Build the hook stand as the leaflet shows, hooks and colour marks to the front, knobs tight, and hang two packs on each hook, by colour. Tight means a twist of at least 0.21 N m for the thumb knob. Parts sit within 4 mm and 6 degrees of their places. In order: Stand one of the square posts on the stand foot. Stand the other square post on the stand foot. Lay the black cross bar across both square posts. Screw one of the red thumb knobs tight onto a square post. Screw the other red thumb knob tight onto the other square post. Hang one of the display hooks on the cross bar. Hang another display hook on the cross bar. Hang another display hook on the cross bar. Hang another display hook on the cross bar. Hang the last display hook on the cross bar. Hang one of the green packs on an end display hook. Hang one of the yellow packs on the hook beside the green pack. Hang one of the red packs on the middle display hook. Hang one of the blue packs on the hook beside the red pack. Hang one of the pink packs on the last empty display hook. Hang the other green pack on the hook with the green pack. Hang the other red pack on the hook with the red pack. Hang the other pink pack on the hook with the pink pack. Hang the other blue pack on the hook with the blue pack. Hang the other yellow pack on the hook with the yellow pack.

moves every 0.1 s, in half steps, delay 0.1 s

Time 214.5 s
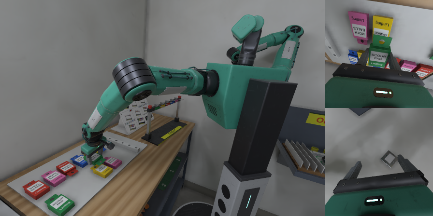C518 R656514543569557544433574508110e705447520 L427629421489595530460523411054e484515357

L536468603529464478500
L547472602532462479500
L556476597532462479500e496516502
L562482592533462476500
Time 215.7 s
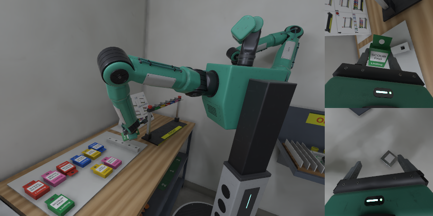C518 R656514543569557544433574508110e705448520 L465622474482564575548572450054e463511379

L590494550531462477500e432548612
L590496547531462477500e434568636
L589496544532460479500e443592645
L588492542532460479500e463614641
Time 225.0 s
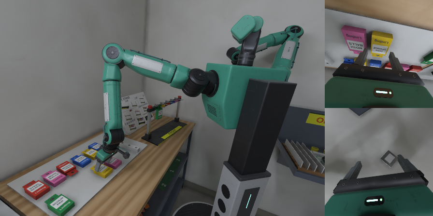C518 R656514543569557544433574508110e705448520 L436640413465592515460500408064e447502438

L501508497
L504508498
L504508498
L502508499
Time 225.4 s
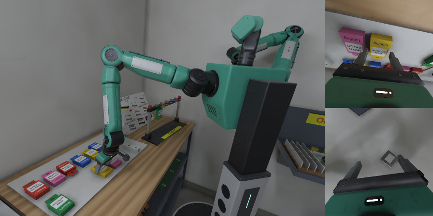C518 R656514543569557544433574508110e705448520 L436642413465592516460500408064e446504436

L502510499
L502510499
L502508499
L502508499
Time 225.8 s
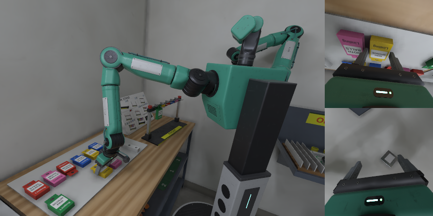C518 R656514543569557544433574508110e705448520 L436645413465592516460500408064e446507434

L502508499
L502508499
hold
hold
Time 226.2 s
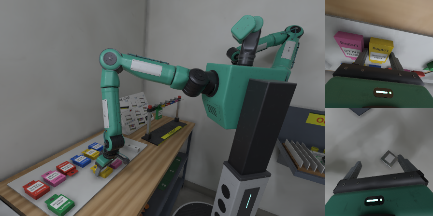C518 R656514543569557544433574508110e705448520 L436647413465592516460500408064e446508432

hold
hold
hold
L504498498
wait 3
L502498499500498500487
hold
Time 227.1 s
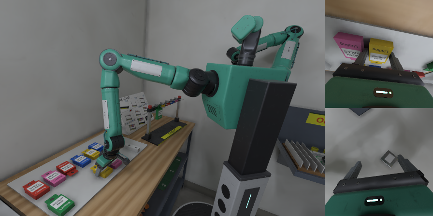C518 R656514543569557544433574508110e705448520 L436647413465592516460500408064e446508432

hold
hold
L502486499
L504470498
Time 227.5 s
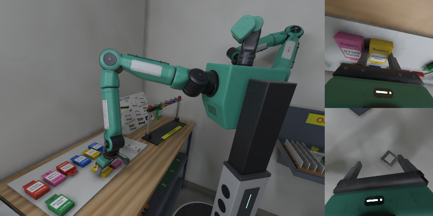C518 R656514543569557544433574508110e705448520 L436647413465592516461500408054e446507433

L508454503502502504500
L513442511504502507500
L528444524507502514500
L546454537512502523500
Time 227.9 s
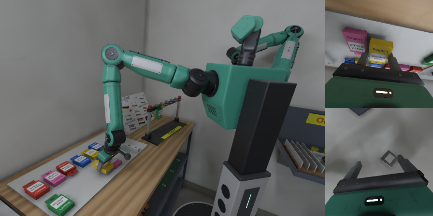C518 R656514543569557544433574508110e705448520 L437638414463591517460501408054e447502438

L564466548518502529500
L576472555520504530500
L586476556518504531500
L589478557518504529500
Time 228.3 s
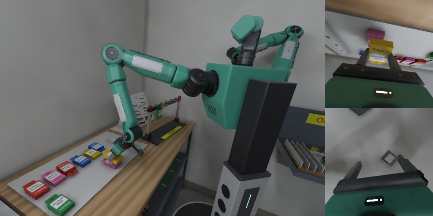C518 R656514543569557544433574508110e705447520 L452630426444578528457502410054e446506432

L588480560517504527500
L588482560517502527500
L589484562517502527500
L587484563516504526500
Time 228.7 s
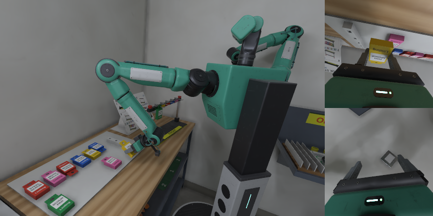C518 R656514543569557544433574508110e705447520 L470626440430561537456503411054e448527411

L584484562516504526500
L586482565516504526500
L586482570516504526500e587654416
L585484571515504524500e608648418
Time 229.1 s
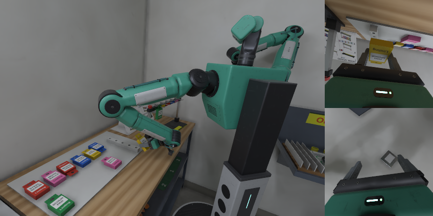C518 R656514543569557544433574508110e705448520 L486623453422545543453504412054e457551396

L582482570515504524500e625640428
L580480575516506526500e638630445
L576478580517506527500e645618462
L572474582515506528500e631604495
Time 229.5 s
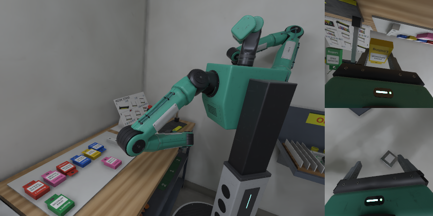C518 R656514543569557544433574508110e705447520 L505618472415522548451504413054e492588381

L569472584515506528500
L564470588516506526500
L556468593516506526500
L549464594515506528500
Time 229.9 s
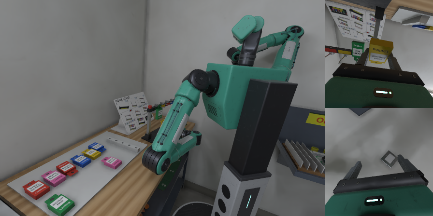C518 R656514543569557544433574508110e705448520 L518612491414500551449503414054e510607392

L543460595515504528500
L536458594516504526500e524544593
L526454593516506526500
L516454591513506525500
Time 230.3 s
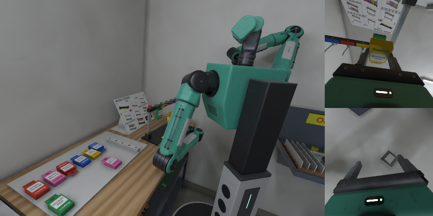C518 R657514543569557544433574508110e705447520 L526603512418477552447502415054e516617411

L510460576511504521500
L505470552507502514500
L502482526505502509500
L502492508
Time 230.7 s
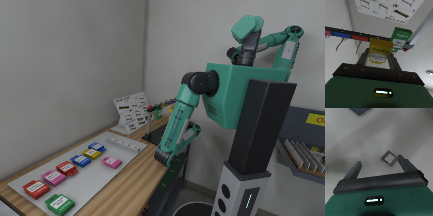C518 R656514544569557544433574508110e705447520 L528596527423462551445500416054e517619423

L500498500
hold
hold
hold
hold
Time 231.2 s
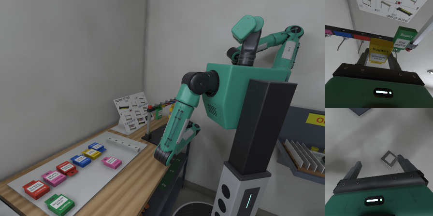C518 R657514543569557544433574508110e705447520 L528596528424461551444500417054e516619423

L498500496
hold
hold
hold
L488496504501500497500e489498508
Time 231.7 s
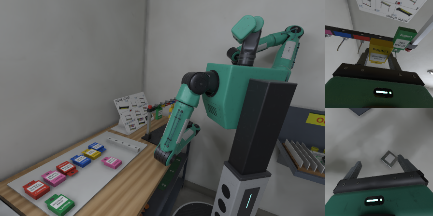C518 R657514543569557544433574508110e705447520 L528596527424461551444500417054e516619423

L479494511
L477496512
L479502511
L481504510
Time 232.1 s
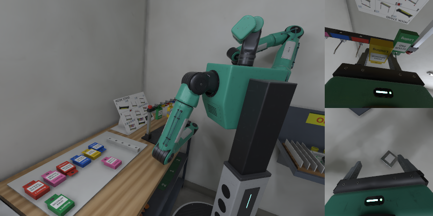C518 R656514543569557544433574508110e705448520 L523596530423462551444501417054e513619425

L481506512
L480506513
L480504513
L478502514
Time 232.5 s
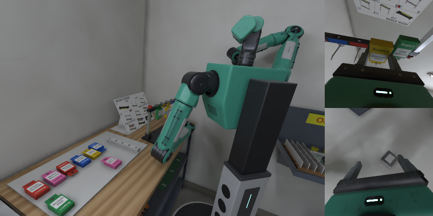C518 R657514543569557544433574508110e705447520 L519597533423462551444501417054e512618426

L476502515
L477502512
L482502509
L491502505
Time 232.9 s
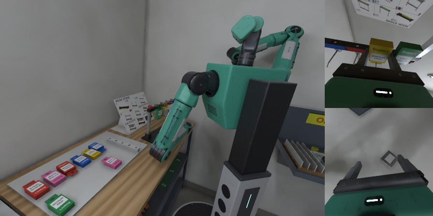C518 R656514543569557544433574508110e705447520 L514598536423462551444501417054e509618428

hold
hold
hold
L499498498499500498510
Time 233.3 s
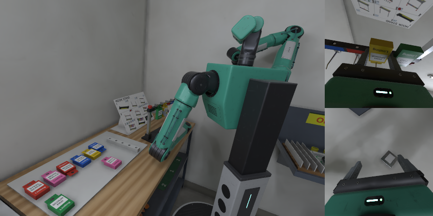C518 R657514543569557544433574508110e705447520 L514598536423461551444501417054e509618428

hold
hold
hold
L504498495
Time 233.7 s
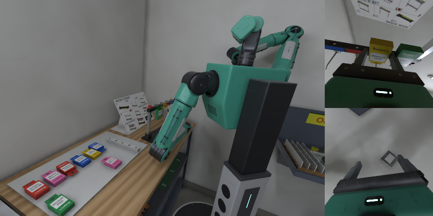C518 R656514543569557544433574508110e705447520 L513598537423462551444501417064e509618428

L516498487
L530500475e510502493
L542502460499500503500e510502481
L544504445494502505500e506498463
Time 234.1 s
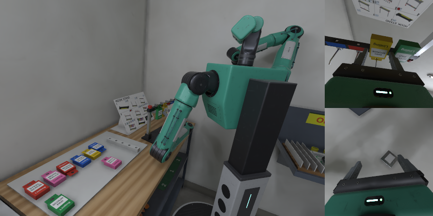C518 R656514543569557544433574508110e705447520 L519598532423462551444500417064e511618425

L522512430484508508500e475480434
L497520416474514516500
L477524408469516518500
L466524405466516520500
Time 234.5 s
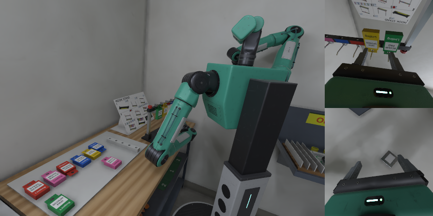C518 R657514543569557544433574508110e705447520 L521602515432466565438480424064e501609407

L461522408464516521500e397400421
L456520412464518521500
L449518416465518523500
L443516417465516523500
